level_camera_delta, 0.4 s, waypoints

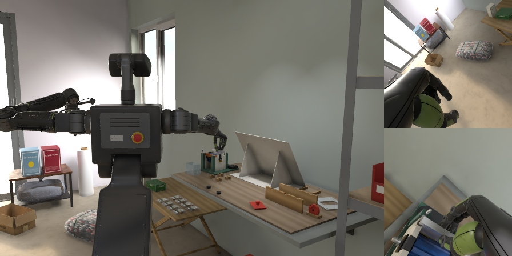R 172 428 2061, -2 100 -1, 78 2 63, 7, tips 14 35 125, 24 58 125, 6 58 126, -10 43 56, -22 41 51. L -612 263 1684, -1 100 0, 37 0 -93, 9, tips 15 -29 124, 15 -64 125, 7 -44 74, -10 -40 66, -22 -39 60. Base. Camera 571, 0 14 99, 100 0 0

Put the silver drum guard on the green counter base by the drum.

R500502500500500500493t502513495i498494497m500493497r500499500l501500500 L500500500500500500499t500500500i500500500m500500500r500500500l500499499 B500500500
